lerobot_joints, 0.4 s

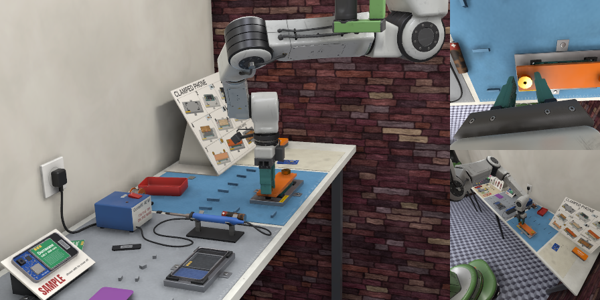R joints -34 94 126 106 -83 -54 101, 705 -78 869, 0 0 -100, 10 -100 0, 39. Torso joints 485. Base. Camera 190 1523 1448, 35 -90 -27, -93 -36 -4
{"j1.pos": -33.9, "j2.pos": 93.8, "j3.pos": 126.1, "j4.pos": 106.2, "j5.pos": -83.0, "j6.pos": -54.4, "j7.pos": 101.2, "grip.pos": 42, "t1.pos": 485.3, "forward.pos": 0.0, "left.pos": 0.0, "turn_left.pos": 0.0}

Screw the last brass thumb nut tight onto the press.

{"j1.pos": -34.9, "j2.pos": 98.3, "j3.pos": 123.7, "j4.pos": 109.6, "j5.pos": -86.9, "j6.pos": -55.7, "j7.pos": 101.4, "grip.pos": 75, "t1.pos": 485.1, "forward.pos": 0.0, "left.pos": 0.0, "turn_left.pos": 0.0}
